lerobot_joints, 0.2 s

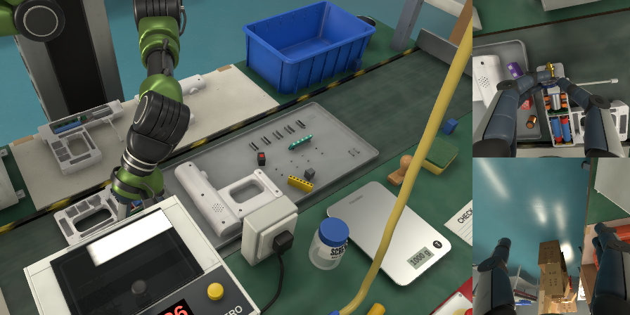R joints 92 -28 144 -42 -99 -91, -4 -462 939, -4 -30 -95, 99 -14 0, 126, tips 0 -75 146, 12 74 147, -12 74 147. L joints -26 21 72 32 -75 95, 582 -66 808, 24 3 -97, -22 -97 -9, 16, tips 0 18 144, 12 -9 143, -12 -21 147. Torso joints 644. Base. Camera 1018 -201 1469, -55 41 -72, 57 82 4
{"right_j1.pos": 92.3, "right_j2.pos": -28.1, "right_j3.pos": 143.7, "right_j4.pos": -41.9, "right_j5.pos": -99.2, "right_j6.pos": -91.1, "right_grip.pos": 100, "right_thumb_x.pos": 0.0, "right_thumb_y.pos": -74.9, "right_thumb_z.pos": 145.6, "right_index_x.pos": 11.5, "right_index_y.pos": 73.7, "right_index_z.pos": 146.7, "right_middle_x.pos": -11.5, "right_middle_y.pos": 73.7, "right_middle_z.pos": 146.7, "left_j1.pos": -26.0, "left_j2.pos": 21.0, "left_j3.pos": 72.2, "left_j4.pos": 32.4, "left_j5.pos": -75.0, "left_j6.pos": 94.7, "left_grip.pos": 13, "left_thumb_x.pos": 0.0, "left_thumb_y.pos": 18.4, "left_thumb_z.pos": 144.4, "left_index_x.pos": 11.5, "left_index_y.pos": -9.1, "left_index_z.pos": 143.3, "left_middle_x.pos": -11.5, "left_middle_y.pos": -20.8, "left_middle_z.pos": 146.7, "t1.pos": 644.4, "forward.pos": 0.0, "left.pos": 0.0, "turn_left.pos": 0.0}

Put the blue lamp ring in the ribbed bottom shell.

{"right_j1.pos": 92.3, "right_j2.pos": -28.1, "right_j3.pos": 143.7, "right_j4.pos": -41.9, "right_j5.pos": -99.2, "right_j6.pos": -91.1, "right_grip.pos": 100, "right_thumb_x.pos": 0.0, "right_thumb_y.pos": -74.9, "right_thumb_z.pos": 145.6, "right_index_x.pos": 11.5, "right_index_y.pos": 73.7, "right_index_z.pos": 146.7, "right_middle_x.pos": -11.5, "right_middle_y.pos": 73.7, "right_middle_z.pos": 146.7, "left_j1.pos": -25.9, "left_j2.pos": 21.4, "left_j3.pos": 71.4, "left_j4.pos": 32.7, "left_j5.pos": -75.0, "left_j6.pos": 94.4, "left_grip.pos": 1, "left_thumb_x.pos": 0.0, "left_thumb_y.pos": 9.7, "left_thumb_z.pos": 141.2, "left_index_x.pos": 11.5, "left_index_y.pos": -9.6, "left_index_z.pos": 143.4, "left_middle_x.pos": -11.5, "left_middle_y.pos": -5.9, "left_middle_z.pos": 141.5, "t1.pos": 644.5, "forward.pos": 0.0, "left.pos": 0.0, "turn_left.pos": 0.0}
